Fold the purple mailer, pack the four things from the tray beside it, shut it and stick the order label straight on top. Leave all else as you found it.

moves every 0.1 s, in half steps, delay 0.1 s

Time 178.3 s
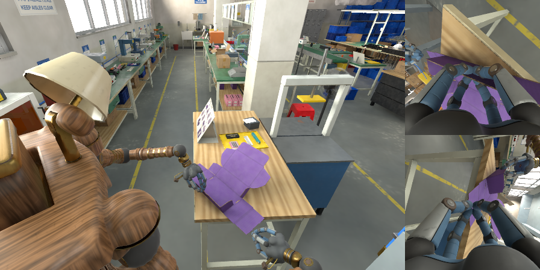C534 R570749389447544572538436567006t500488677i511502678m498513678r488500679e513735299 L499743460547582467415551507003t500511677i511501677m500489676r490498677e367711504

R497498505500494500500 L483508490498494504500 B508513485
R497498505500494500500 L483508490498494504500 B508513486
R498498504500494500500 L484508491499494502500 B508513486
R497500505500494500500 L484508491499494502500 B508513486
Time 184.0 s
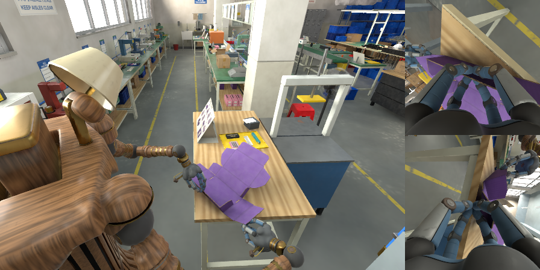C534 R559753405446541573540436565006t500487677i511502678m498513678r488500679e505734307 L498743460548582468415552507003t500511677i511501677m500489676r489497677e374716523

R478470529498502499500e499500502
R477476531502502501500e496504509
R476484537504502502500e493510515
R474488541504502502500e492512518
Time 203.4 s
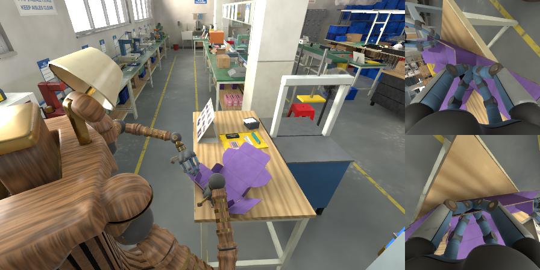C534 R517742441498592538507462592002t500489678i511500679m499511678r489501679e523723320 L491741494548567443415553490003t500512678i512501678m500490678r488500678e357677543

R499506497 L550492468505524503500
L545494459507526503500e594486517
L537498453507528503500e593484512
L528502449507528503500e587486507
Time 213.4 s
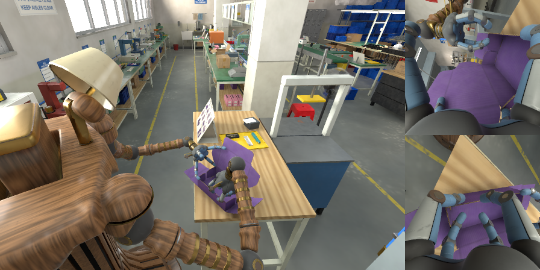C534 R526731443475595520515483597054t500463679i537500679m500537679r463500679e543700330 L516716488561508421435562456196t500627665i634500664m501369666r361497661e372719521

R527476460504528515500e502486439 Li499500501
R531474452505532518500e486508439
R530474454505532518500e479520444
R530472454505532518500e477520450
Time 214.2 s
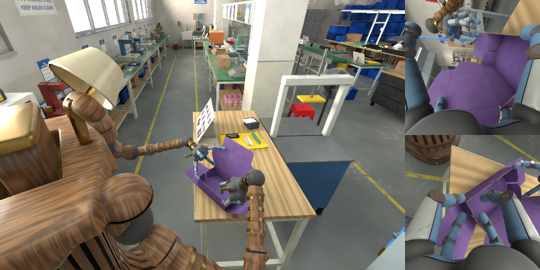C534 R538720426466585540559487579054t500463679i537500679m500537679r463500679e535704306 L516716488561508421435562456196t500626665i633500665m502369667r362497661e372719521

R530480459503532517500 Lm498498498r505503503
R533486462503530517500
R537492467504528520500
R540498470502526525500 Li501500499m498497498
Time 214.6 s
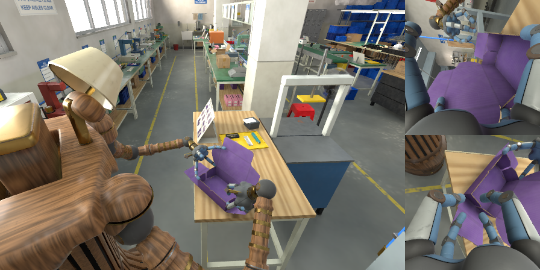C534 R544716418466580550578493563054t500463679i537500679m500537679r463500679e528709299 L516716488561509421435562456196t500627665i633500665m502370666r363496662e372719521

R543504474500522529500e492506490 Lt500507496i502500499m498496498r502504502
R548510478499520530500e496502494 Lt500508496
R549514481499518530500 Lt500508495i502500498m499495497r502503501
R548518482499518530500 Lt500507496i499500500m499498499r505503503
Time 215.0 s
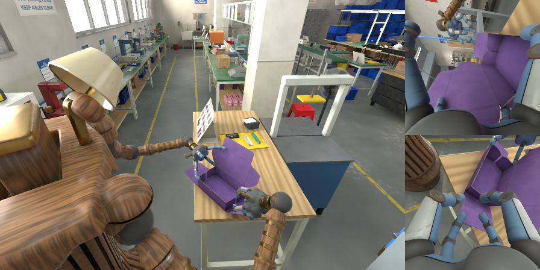C534 R554717412458571557587512549054t500463679i537500679m500537679r463500679e526711297 L516716488561509421435562456196t500627665i635500664m501368666r361497661e372719521

R550520483500520529500 Lt500505497i497500502m499500500r507503505
R550522483500520529500
R550522483499520530500 Lt500506497i499500501r505504504
R546524486499520530500
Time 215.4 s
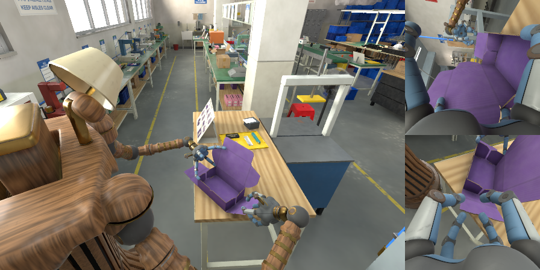C534 R565721409452560564588532536054t500463679i537500679m500537679r463500679e526712298 L516716488561509421435562456196t500626665i632500665m501369666r362496661e372719521

R544532490499520530500 Lt500506497i499500500m499500500r507503504
R543546498497516530500e507502519
R541562508497512530500e513498528
R533580520496510529500 Lt500507497i502500500m498498499r503503503
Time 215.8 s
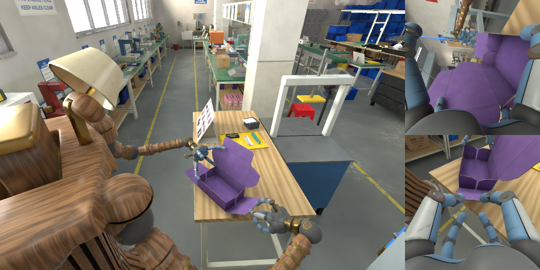C534 R574727407448550569582550526054t500463679i537500679m500537679r463500679e526713301 L516716488561509421435562456196t500626665i631500666m502369666r363497662e372719521

R522578523495506524500 Lt500507496i503500499m498497498r502503502
R509544515 Lt500508495i503500498m498496497r502503501
Lt500507497i500500499m499498499r505503504
R498498499499502497500 Lt500505498i497500502m499501501r507503505
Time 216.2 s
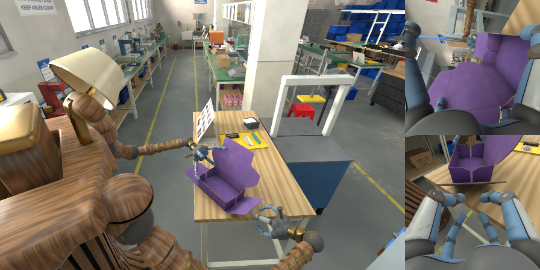C534 R579741411443541571573565522054t500463679i537500679m500537679r463500679e529714309 L517716488561509421434561456196t500627664i634500664m501369666r362497661e372719521

hold
Lt500505497i499500501m499500500r507503505
R497498501 Lt500506497m498498499r506503504
R493500515500498500500 Li501500499
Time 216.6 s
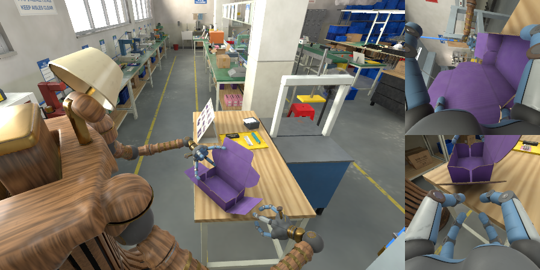C534 R579741411444542571574564521054t500463679i537500679m500537679r463500679e528714309 L516716488561508421435562456196t500626665i632500666m502370667r362497661e372719521

R487502529502496501500
R485502537502496501500
R486500535502496501500
R491498520 Lt500507496m499498498r505503503
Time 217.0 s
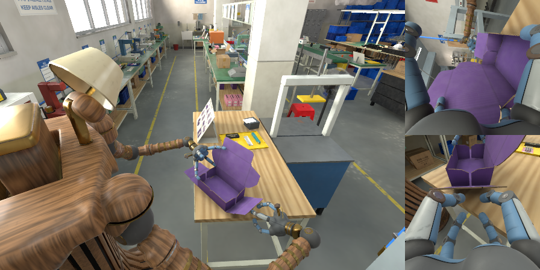C534 R577742418441541570573564523054t500463679i537500679m500537679r463500679e530715314 L516716488561509421435562456196t500626665i632500665m501370667r362497661e372719521

R495494506 Li501500499m499497498r504503503
R479482521503500503500e500502504
R460472543506500505500e493510510 Lt500508496i502500499m498496498r503504502
R456474548506500505500e491514514 Lr503504502
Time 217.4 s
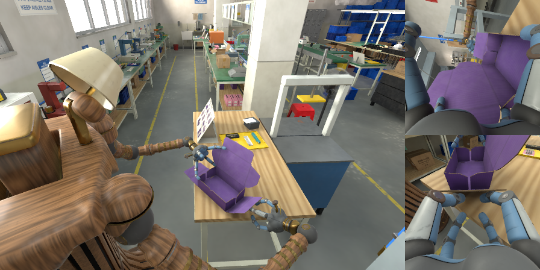C534 R573739423440539570572565525054t500463679i537500679m500537679r463500679e529716314 L516716488561509421435562456196t500627665i633500665m501369666r362496661e372719521

R462480540505500504500
R466484535503500503500 Lt500506496i499500500m499498498r504504503
R466484535505500504500 Lt500506497i497500502m499500500r506504504
R465486537505500504500 Lt500505497
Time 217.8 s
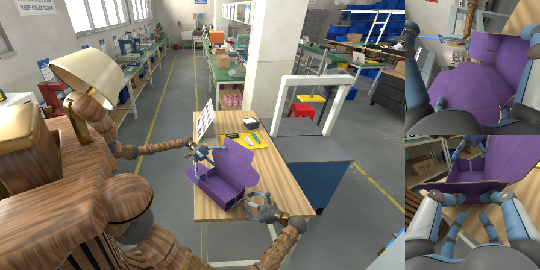C534 R565735432439535571570566527054t500463679i537500679m500537679r463500679e527719317 L517716488561509421435562456196t500627665i634500664m501369666r362497661e372719521

R463490538505500504500 Lt500506497
R462492540505500503500 Lm499498499r505503504
R465494537503500499500e494508513 Li501500500
R475496526491500491500e510490502
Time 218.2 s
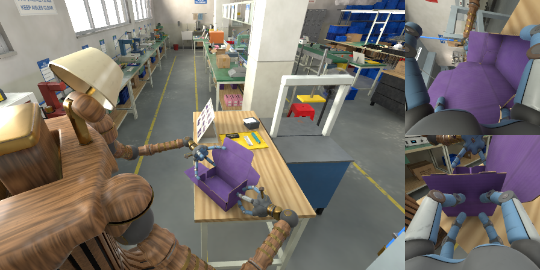C534 R558733441438532572568567529054t500464679i537500679m500537679r463500679e525722320 L516716488561508421435562456196t500626665i632500666m502369667r362497661e372719521

R487496514480500482500t500499500e523474493 Lt500506497i499500500m498499499r507503504
R490498508475500478500e529468494 Li498500501m499500500r508503505
R490498508473500477500e532464497 Lr507503505
R489500510473500477500i502499501e535460501
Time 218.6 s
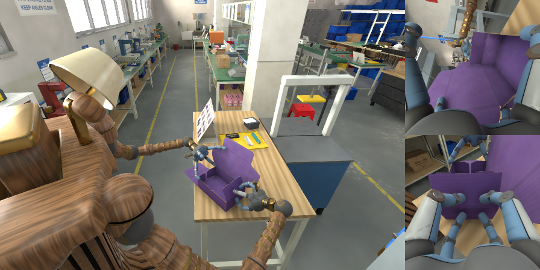C534 R555733444444549566577561519054t500463679i536500678m500537679r463500679e530716318 L517716488561508421435562456196t500626665i631500666m502370667r363497662e372719521

R489502510473500477500 L502510492
R490502508471500476500 Lm498499499r506503504
R490502507471498476500i503499502
R492502507473498477500 Li501500499
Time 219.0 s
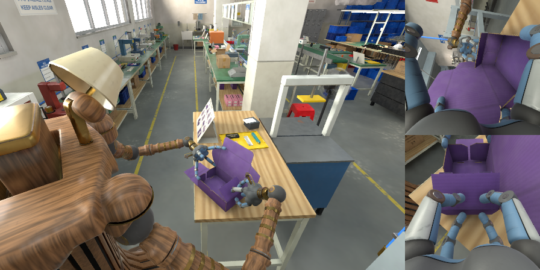C534 R554733445454570555586550508054t500463679i536500678m500537679r463500679e537707319 L517716488561508421435562456196t500626665i631500666m502370667r362497661e372719521

R492502507473498477500 Lm498498499r505503504
R492502507471500476500i503499502e539444529 Lt500507496i502500499
R491504509471500478500e539440535 Li502500499m499497498r504503503
R492504507471498478500i504499502 Lt500508496
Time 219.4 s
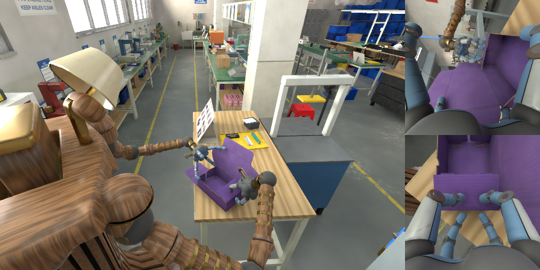C534 R554734446466585541593537500054t500463679i536500678m500537679r463500679e543699322 L516716488561508421435562456196t500626665i632500666m501370667r361497661e372719521

R492506507471498476500 Lt500507497i499500501m499498499r507502505
R494508508473500477500 Li498500501m499499500r508502505
R495508506473500477500
R496510505471500476500 Lm499499499
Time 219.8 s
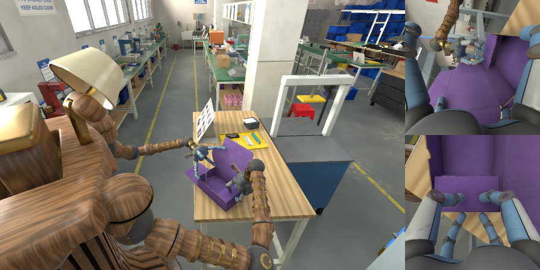C534 R553735448483596520598519494054t500463679i537498679m500537679r463500679e550686334 L516716488561508421435562456196t500626665i632500666m501370667r362498661e372719521

R497514505475500478500i503501501 Lr506503504
R498526504485500489500i503502501e506482536 Lt500507496i501500499m498498498r505502504
R501538498e498506510 Lt500508496i502500499m498496498r504502503
R503544495500500500500i501503501e493520501 Lt500509495i503500498m499495497r503502502
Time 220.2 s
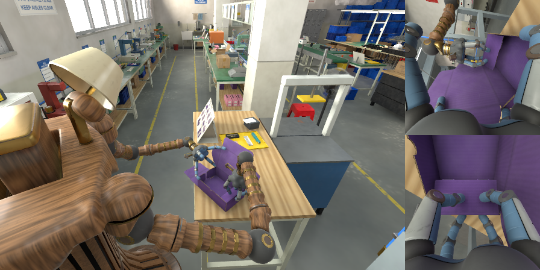C534 R552739449495600506600506492054t500463679i539498679m500537679r463500679e552682341 L516716488561508421435561456196t500625665i631500666m501371667r361498661e372719521

R503544495e491522500 Li503500498m499495497
R501534498496500498500t500501500i498503500e496510509
R498520499495500496500i497501499m500498500r504500500 Lt500508496m499497498r504503503
R500508500495500496500t500501500m500496500r506500500 Li499500500
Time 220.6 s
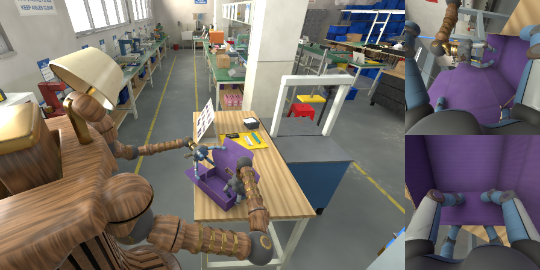C534 R553747449495600506600506492055t500463679i540500680m500537679r463500679e551684341 L516716488561508421435562456196t500626665i634500664m501369666r362497661e372719521

R502502496497500497500t500499500i498500499m500496500
R503500493497500497500m500496500r506500499
R503500493m500496500r501500499 Lt500508495i501500500
R503500493498500499500m500496500 Li502500499m499496497r503502502
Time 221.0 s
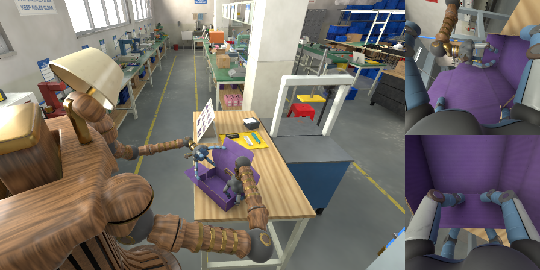C534 R553748448498600503600502492051t500462679i538500680m500532679r470500679e551684342 L516716488561508421435562456196t500626665i633500664m501369666r361498661e372719521

R503500493498500499500m500495500r498500500 Lt500509495i502500499m499495497
R503500495m500495500 Lt500508496i500500501m499497498r504502503
R502500496m500495500 Lt500506497i498500502m499499500r506503504
R502500496m500495500 Li496500502m499501500
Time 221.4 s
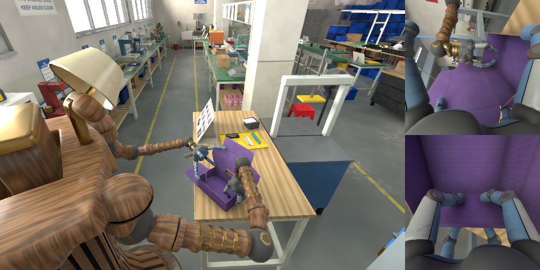C534 R554748448498600502600502492045t500462679i538500680m500527679r468500679e551683342 L516716488561508421435562456196t500627665i635500664m501368666r361497661e372719521

R502500496m500495500 Lt500505497i496500502m499501501r508503505
R502500496m500495500
R502500496t500507498i490501496m500492496r508500497
Rt500519491i473501487m501476485r525500487 Lt500506497i501500500m498499499r505503504
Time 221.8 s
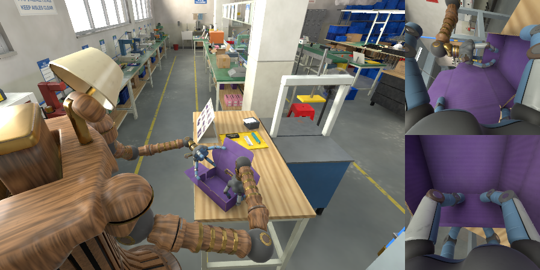C534 R554748447498600502600502492042t500461679i538499679m499523680r468500679e551683342 L516716488561508421435562456196t500626665i631500666m502370667r363497662e372719521

Rt500530485i459501476m501463473r538500476 Lr504503503
Rt500528484i460502475m503461469r533500477 Lt500507497i501500499m498497498
Rt500523487i468506481m505463471r529497480
Rt500513492i482508489r523495484 Lt500506497m499498499
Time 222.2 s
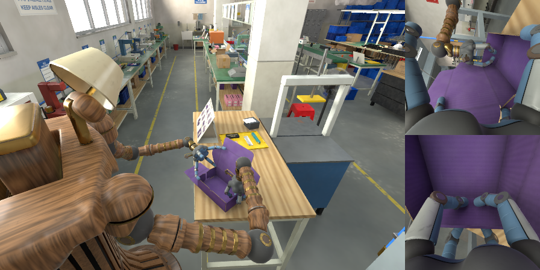C534 R555748447498600502600502492011t500482670i514495668m497512673r487502670e551684341 L516716488561508421435562456196t500627664i632500666m501369666r362497662e372719521

Rt500509495i487509493r522497484 Li501500500r504503503
R495496502500500500500m503468474 Lt500506496i502500499m499497498r503503502
Ri487510493 L499514493506498487500t500507496
Ri488511493r523496483 L492520488511496481500i502500498m499496497r502503501
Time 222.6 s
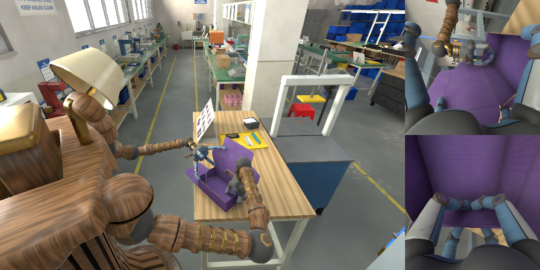C534 R555748447499600501600501492011t500482671i514495669m497512673r487502670e551683342 L516716488561508421435562456196t500627664i633500665m501369666r362497662e372719520

Rt499508495i488512493m503468473 L486528483515494476500t500509495i504500497m499494496r500503500
Rt499508495 L485538480520494472500t500511494m498493496r499503500
Rt499508494i489513493m503467472r523495482 L483542490521494470500t500517491i503500498m498493496r499504500
Rt499508495i488514493r524495482 L472524518t500514491m498494496e473534459
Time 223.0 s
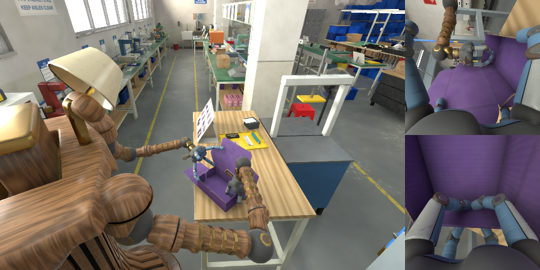C534 R554748446499600501600501492011t500481671i514496670m497512673r487502670e551684342 L513720485563510423441571461196t500633661i637500662m501364663r360496661e367725515

Rt499508495 L457502542r502505501e472508485
Rt499508495i488516493 L450496552t500503498m500499499e473496496
Rt499508495i489516493r524495481 L452496553t500499501m500501500r500501500e478492501
Rt499508495i489517493m503467471 L454498552501500498500t500497503m500501501e480490504
